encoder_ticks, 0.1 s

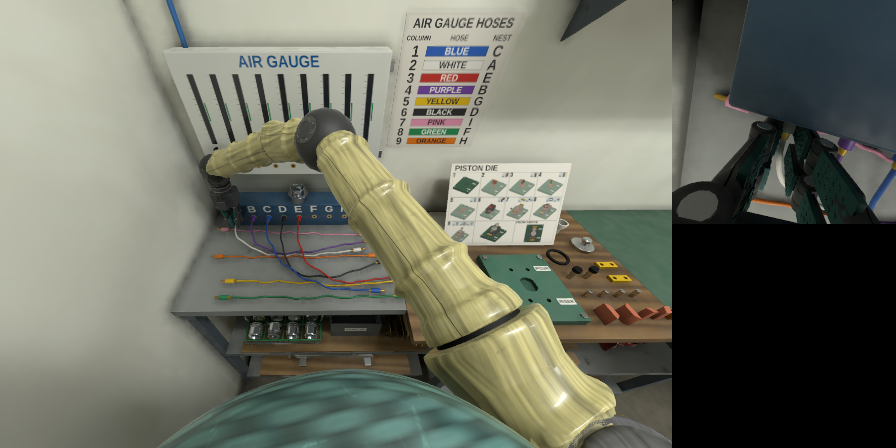R joints 104 -13 43 54 -45 -62 60, 866 232 923, 0 0 -100, -18 -98 0, 13. Torso joints 711. Base. Camera 129 -16 1563, 70 -14 -70, -19 -98 0
3232,1902,2538,2666,1541,1341,2727,13,711,0,0,2048

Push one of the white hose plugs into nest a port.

3234,1902,2535,2668,1537,1348,2730,0,711,0,0,2048
